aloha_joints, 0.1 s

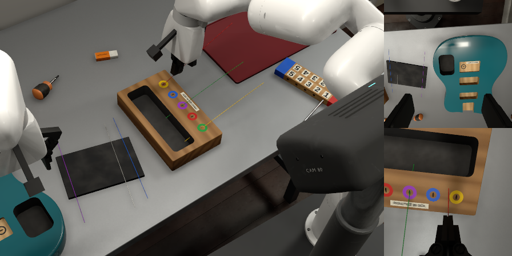R joints 48 12 -38 107 18 64 -96, 557 -178 107, -3 15 -99, 99 17 0, 0. L joints 58 -45 -28 119 -20 101 -147, 338 299 288, 0 0 -100, 0 100 0, 89. Camera -248 387 1164, 47 -37 -80, -54 -84 7
[1.005, -0.783, -0.497, 2.084, -0.350, 1.765, -2.573, 1.00, 0.842, 0.206, -0.656, 1.870, 0.309, 1.123, -1.677, 0.00]

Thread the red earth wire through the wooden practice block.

[1.005, -0.784, -0.496, 2.084, -0.350, 1.765, -2.573, 1.00, 0.821, 0.236, -0.671, 1.860, 0.307, 1.106, -1.625, 0.00]
